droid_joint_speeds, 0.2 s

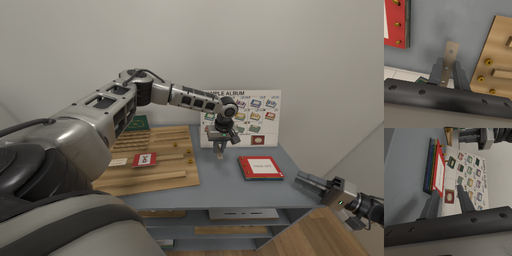R joints 70 23 -121 34 25 72 135, 570 -101 70, 12 98 -15, -14 17 98, 36. L joints 93 39 -108 89 92 -74 90, 489 202 92, -1 1 -100, -65 76 1, 22. Torso joints 472. Base. Camera 108 53 509, 63 49 -60, 62 -79 0

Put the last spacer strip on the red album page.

[0.02, 0.02, 0.00, 0.04, 0.00, -0.02, 0.00, 0.67, -0.13, -0.70, 0.01, -0.41, 0.02, 0.08, 0.23, 0.84, -0.006, 0.000, 0.000, 0.00]
